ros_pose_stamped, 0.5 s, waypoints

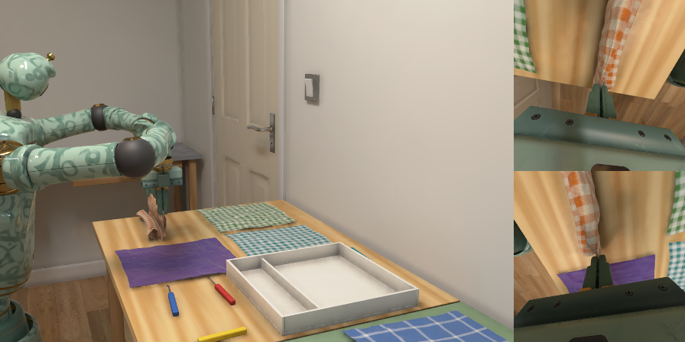R 512 -127 88, 0 0 -100, 100 -2 0, 2. L 519 88 89, -1 0 -100, -100 3 1, 2. Base. Camera 199 -1601 521, 37 90 -21, 92 -38 -1
right_pose: {position: {x: 0.5125, y: -0.1265, z: 0.0882}, orientation: {x: -0.715, y: -0.699, z: 0.000, w: 0.001}}
right_gripper: {position: 0.0021}
left_pose: {position: {x: 0.5195, y: 0.0884, z: 0.0887}, orientation: {x: 0.698, y: -0.716, z: -0.001, w: 0.003}}
left_gripper: {position: 0.0021}
base: {forward: 0.0000, left: 0.0000, turn_left: 0.000}

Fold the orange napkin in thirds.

right_pose: {position: {x: 0.5178, y: -0.1270, z: 0.1341}, orientation: {x: -0.708, y: -0.707, z: 0.000, w: 0.002}}
right_gripper: {position: 0.0045}
left_pose: {position: {x: 0.5213, y: 0.0881, z: 0.1350}, orientation: {x: 0.703, y: -0.711, z: -0.004, w: 0.002}}
left_gripper: {position: 0.0044}
base: {forward: 0.0000, left: -0.0001, turn_left: 0.000}
